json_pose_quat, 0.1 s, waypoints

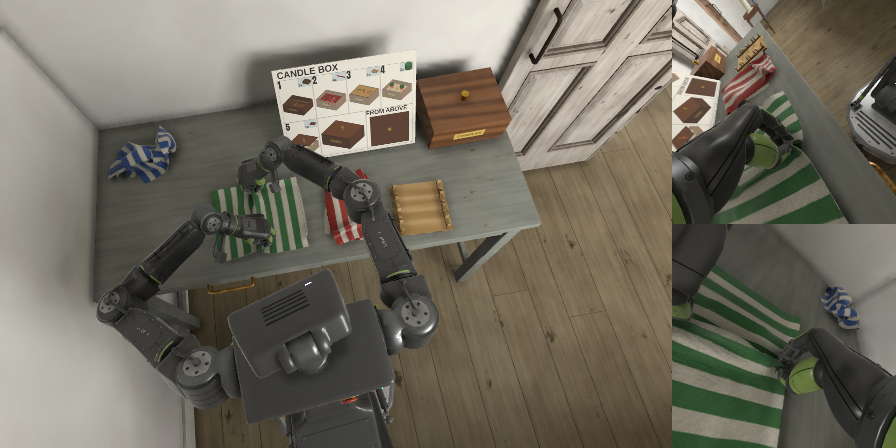R 592 73 835, 0 0 -100, 18 98 0, 0, tips 17 45 121, 22 59 124, 6 59 124, -10 43 56, -22 42 51. L 411 86 836, 0 -1 -100, 8 100 -1, 0, tips 15 -45 122, 23 -56 125, 5 -54 123, -10 -43 56, -22 -42 51. Base. Camera -54 -41 2052, 36 -8 -93, -25 -97 -2
{"right": {"position": [0.592, 0.073, 0.835], "rotation": [0.002, -0.093, -0.996, 0.001], "gripper": 0.000, "thumb": [0.017, 0.045, 0.121], "index": [0.022, 0.059, 0.124], "middle": [0.006, 0.059, 0.124], "ring": [-0.010, 0.043, 0.056], "little": [-0.022, 0.042, 0.051]}, "left": {"position": [0.411, 0.086, 0.836], "rotation": [0.002, -0.040, -0.999, 0.006], "gripper": 0.000, "thumb": [0.015, -0.045, 0.122], "index": [0.023, -0.056, 0.125], "middle": [0.005, -0.054, 0.123], "ring": [-0.010, -0.043, 0.056], "little": [-0.022, -0.042, 0.051]}, "base": [0.000, 0.000, 0.000]}

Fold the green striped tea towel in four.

{"right": {"position": [0.593, 0.072, 0.840], "rotation": [0.001, -0.094, -0.996, 0.003], "thumb": [0.018, 0.062, 0.113], "index": [0.021, 0.048, 0.120], "middle": [0.005, 0.049, 0.120], "ring": [-0.011, 0.043, 0.056], "little": [-0.021, 0.041, 0.052]}, "left": {"position": [0.412, 0.085, 0.841], "rotation": [0.003, -0.039, -0.999, 0.006], "thumb": [0.018, -0.064, 0.112], "index": [0.021, -0.043, 0.120], "middle": [0.005, -0.047, 0.120], "ring": [-0.011, -0.043, 0.056]}}
